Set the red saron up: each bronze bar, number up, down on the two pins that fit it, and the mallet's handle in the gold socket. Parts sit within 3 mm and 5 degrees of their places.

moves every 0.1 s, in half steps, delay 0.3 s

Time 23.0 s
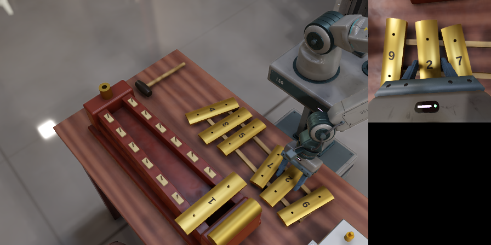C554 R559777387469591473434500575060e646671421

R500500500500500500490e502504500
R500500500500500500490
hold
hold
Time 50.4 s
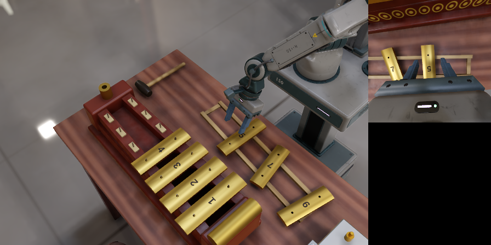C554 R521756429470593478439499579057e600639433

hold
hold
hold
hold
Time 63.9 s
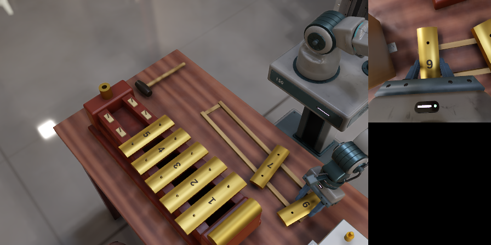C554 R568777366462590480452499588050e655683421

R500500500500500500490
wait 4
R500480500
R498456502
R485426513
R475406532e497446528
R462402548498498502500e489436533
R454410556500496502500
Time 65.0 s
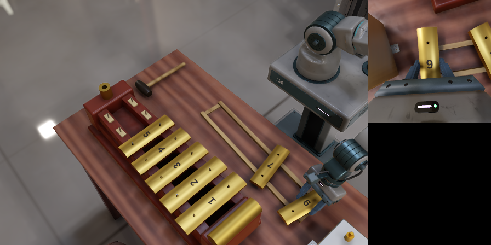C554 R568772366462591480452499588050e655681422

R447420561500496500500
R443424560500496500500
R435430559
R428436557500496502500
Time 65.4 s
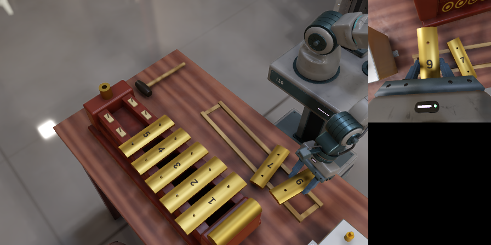C554 R560753376462590479450499587050e653668428

R419446557500496500500
R414454554500496500500e433456501
R408464551
R405474547500496502500
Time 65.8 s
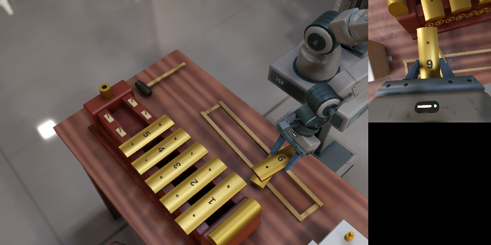C554 R546740388463590478448499585050e644654433

R400482543500496502500
R398490541500496500500
R399496539500496500500
R399498537500496500500
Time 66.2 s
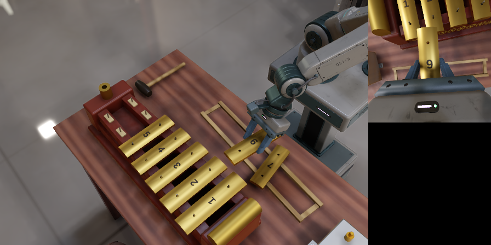C554 R526734398464590477445499584050e628646433

R397496539498496502500e403504487
R397496537498496502500e405510487
R399498537
R397498537500496500500
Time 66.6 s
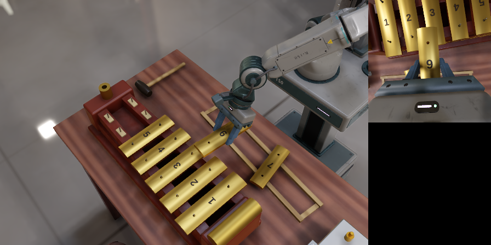C554 R505734406465591476443499582050e607642430

R397498539500496500500
R397498539500496502500
R399498537500496502500
R399496537
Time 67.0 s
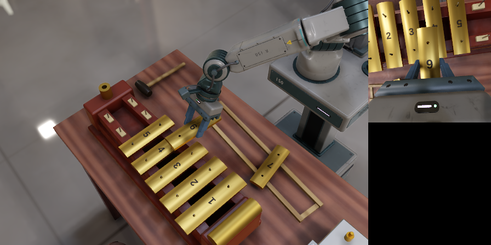C554 R483734414466591475440500580050e586645428

R397498537500496500500
R397498537e407546514
R401498536500496502500e411550517
R408500533e418546525
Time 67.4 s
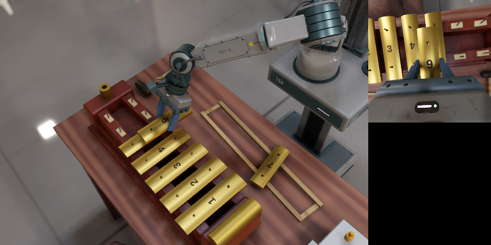C554 R461735422467591474438499579050e566651429

R428504526500498502500e434538524
R451508519e454528517
R478504506498498502500
hold
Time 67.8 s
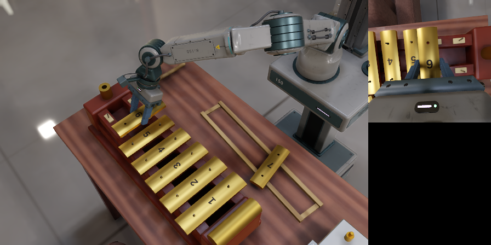C554 R441736429467591474436499577050e547661432

hold
hold
hold
hold
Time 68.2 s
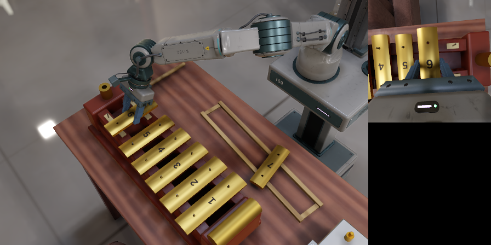C554 R436738431467590473435499576050e541665435

hold
R502492500
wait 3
R502500502
R502506502
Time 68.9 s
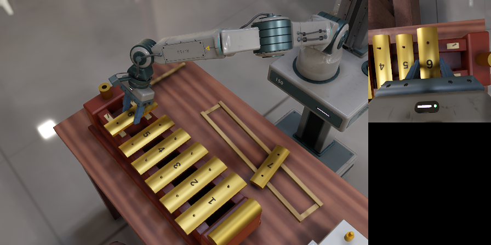C554 R436738431467590473435499576050e541665435

R502512502
R502516500
R502522502
R502524502
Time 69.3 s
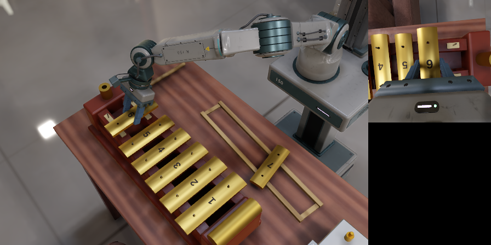C554 R436739431467590473435499576050e541666435

R502522502
R502516500
hold
hold
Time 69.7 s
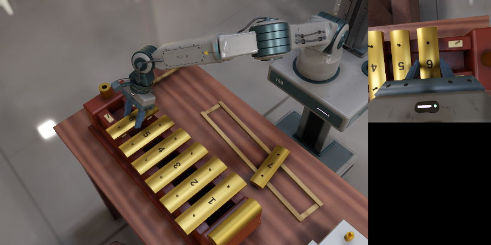C554 R436745431467590473435499576050e540667434

R502502500500500500510
R502502500500500500505
hold
hold
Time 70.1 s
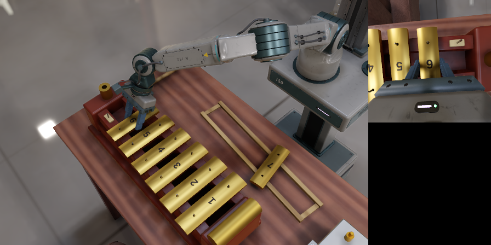C554 R436746431467590473435499576052e539668434

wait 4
R498500500
hold
hold
hold
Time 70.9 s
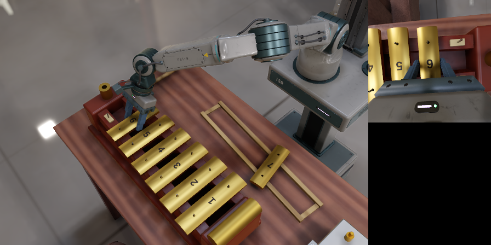C554 R436746431467590473435499576055e539668434

R505482505
R511458508
R525430509
R542422506
R571444494500498500500
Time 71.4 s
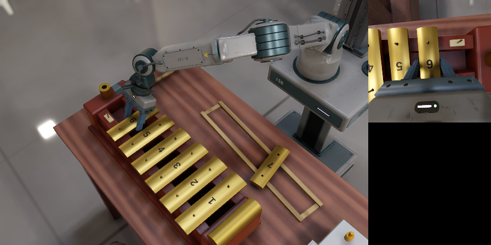C554 R436746431467591473435499576055e540668434

R595476482500496498500
R609494475502494498500e589450483
R609500473502494498500e592452488
R609500473500494500500e593454496
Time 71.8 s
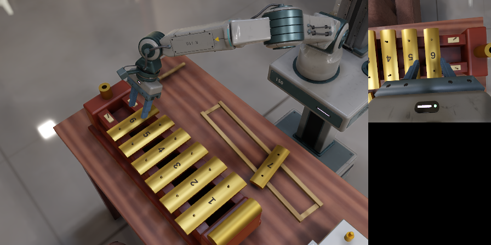C554 R445732432467590473435499576055e549657435

R609500473500494500500
R611502473500494498500
R609506475
R609514475502496498500
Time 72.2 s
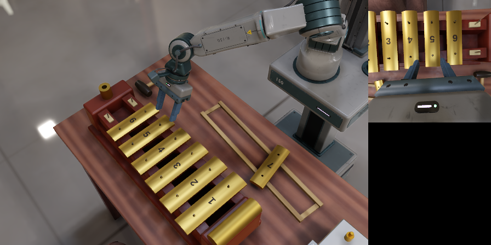C554 R468731427468590472432499573055e568647433

R607522474502494498500
R605532474500494498500e566480519
R601540475500494498500
R598548477
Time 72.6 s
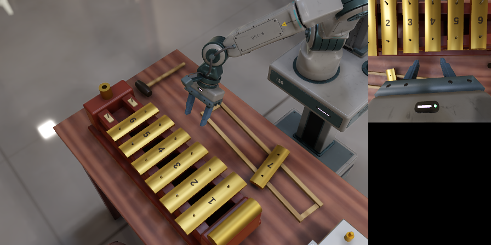C554 R491732421469591471430499571055e587638437

R596550476500496500500
R596550478500494500500
R598550477500494498500e535496509
R598552477500496498500e536502501
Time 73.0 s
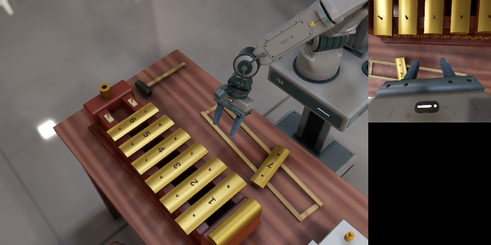C554 R512740416471591470427499568055e599634441

R596554476500496498500e536508493
R591556475500496498500e541518478
R580558475500496500500e551534457
R552556476500496500500e546546444
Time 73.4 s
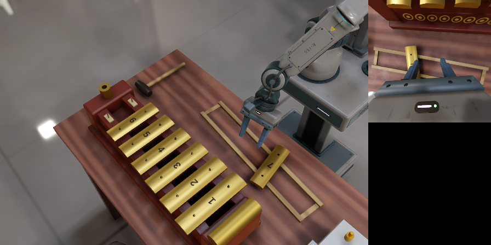C554 R532751411472591469425499566055e607633443

R524548482
R504528491
hold
R500498500500500500500
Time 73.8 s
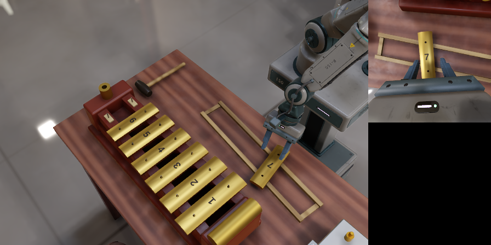C554 R549763405473591469423499563055e616639436

hold
hold
R495514495
R492530490
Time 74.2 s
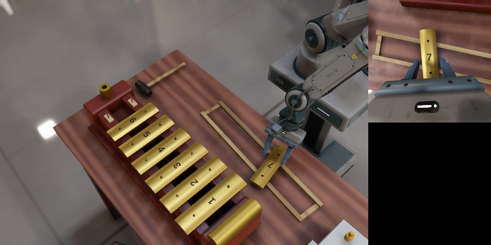C554 R549767404474591469422499563055e618643431

R490538488
R490534488
R490530490
R492526490
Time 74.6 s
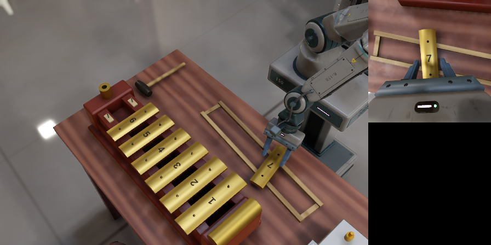C554 R548770403474591469423499563055e618647428

R495516495
hold
R500500502
hold
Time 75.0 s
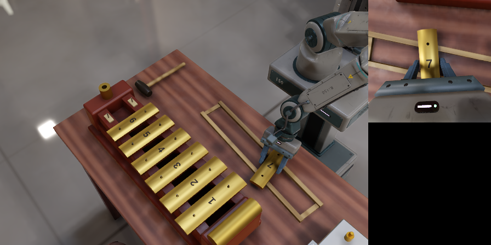C554 R547776401474591469422499563055e618654420

R500500500500500500460
R500500500500500500460
R500500500500500500460
R500500500500500500490
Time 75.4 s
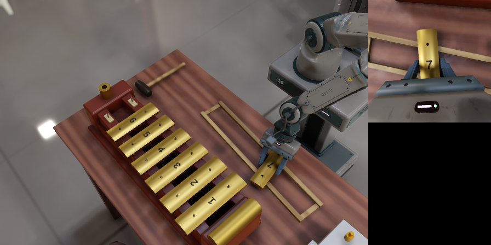C554 R546777401474591469422499563055e618655419

R500500500500500500490
R500500500500500500490
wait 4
R500480500
R498458502
R489428512e479424567
R480406529500502500500e467412593
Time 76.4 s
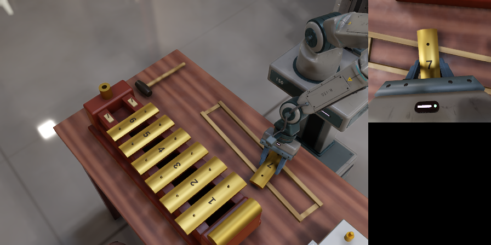C554 R546777401474591469422499563049e618655419

R468402540e459408606
R458408549498504502500e456424608
R449416551
R445420552500504500500
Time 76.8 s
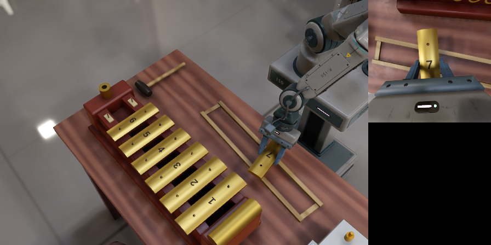C554 R544762404474592469423499564049e614642432

R435426550500504500500
R425436548500504500500e488492520
R416446545500504502500
R408456541500506502500
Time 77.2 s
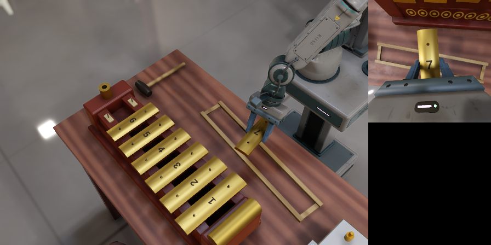C554 R533745415473591470424500565049e607629451

R403466538
R398478533500504500500
R397488528500504500500
R395494526500506502500
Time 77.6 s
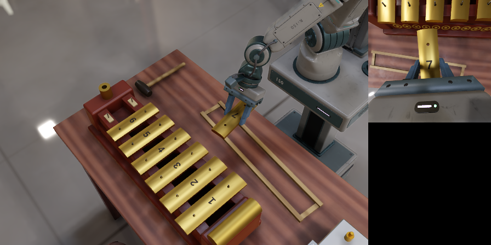C554 R515735424472591470427500568049e602628453

R395496524
R395498524500504502500e418542459
R395498524500504500500
R394498522500504500500
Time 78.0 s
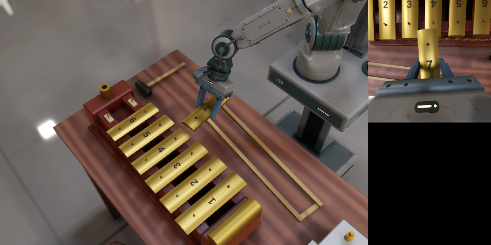C554 R493734430471591471429499570049e587632445

R393498524500504502500
R395498524500506502500
R395498524
R396496522500504502500
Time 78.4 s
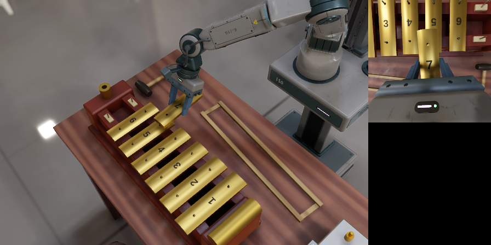C554 R471734435471592473430500572049e569642438

R393496524500504502500
R396496522500504502500
R398498523500504502500
R406500520500504502500
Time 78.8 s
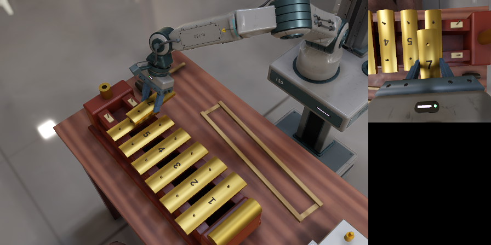C554 R449735440470592474433499574049e551652438

R427504516498504502500
R451506509
R477500504
hold
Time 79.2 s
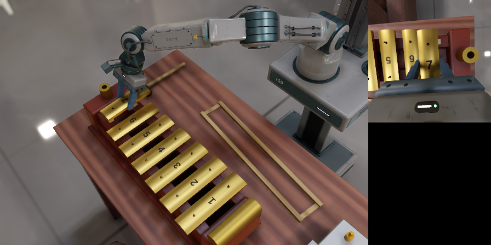C554 R428737445470592475435499576049e534665443

R502492498
hold
hold
hold
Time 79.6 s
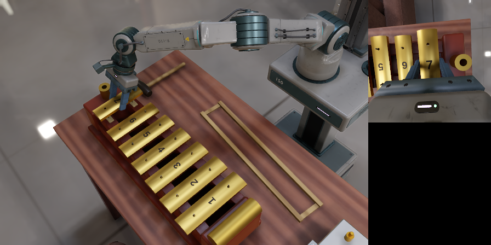C554 R424738446469591474435500576049e528670447

hold
R502492500
hold
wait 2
R502500500
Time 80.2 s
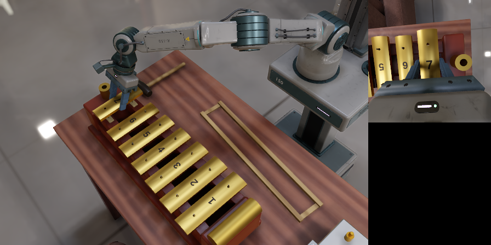C554 R424738445469591474435500576049e528670447

R502506500502500500500
R502512500
R502516500
R502522502
R502524502
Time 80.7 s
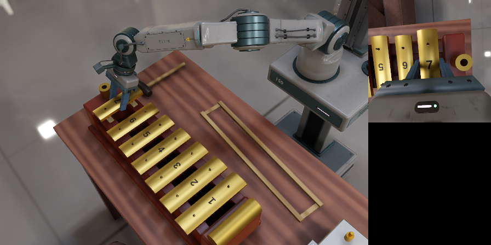C554 R424739445469592474435499576049e528670446

R502522500
R502514500
R502506500
hold
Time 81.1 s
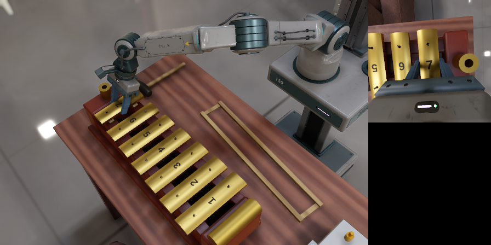C554 R424744446469592475435499576049e527672446

hold
R502500500500500498510
R502500500500500498505
hold
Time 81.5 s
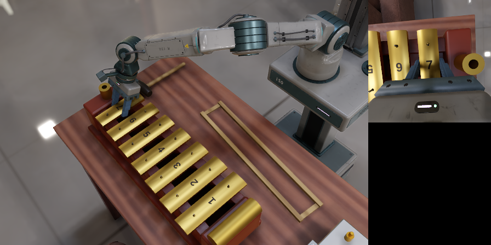C554 R424746445469591474435499576049e527673445

hold
hold
hold
hold
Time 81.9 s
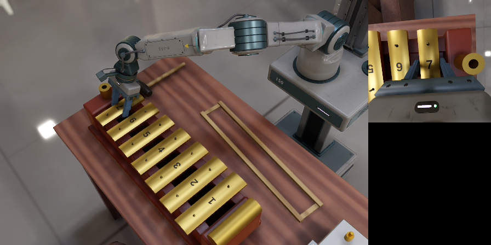C554 R424746445469592474435499576054e527673446

hold
R500502502
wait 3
R504480503
R509458508e513484496
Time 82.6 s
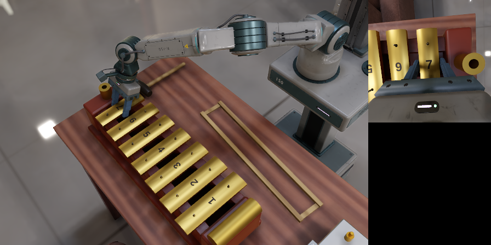C554 R424747446469592475435499576054e527674446

R517432518e520468500
R524424531503500496478e523458509
R532442563508500491500
R539474591511500486500
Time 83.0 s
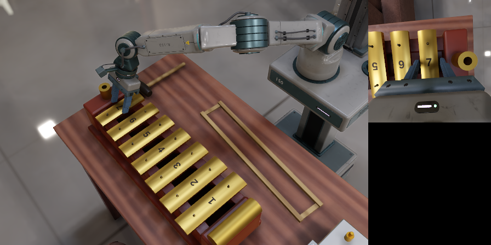C554 R425741447469592475435499576054e528672446

R543498602513500484500
R543502604513500484500
R545508605514500482500
R543516604514500482500
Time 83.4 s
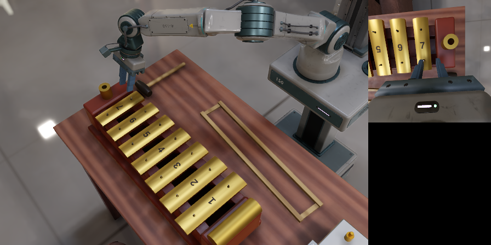C554 R432732461476595480435499576032e531664449

R539532600513500484500
R539548593513500484500
R534564584513500486500
R532574576511500488500
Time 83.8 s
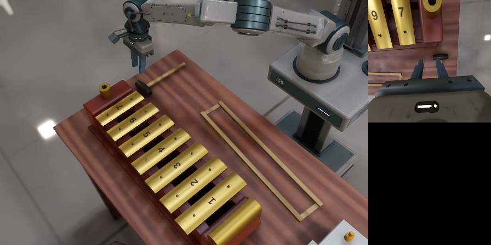C554 R441734483487599489435500576032e529662454

R528582565508500489500e472542507
R524584556508500491500
R513574535
R507552518502500498500
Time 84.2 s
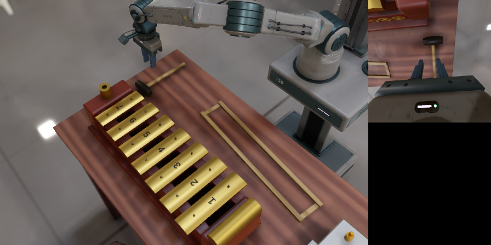C554 R448748500496600497435500576032e525667457

R503528505
hold
hold
hold
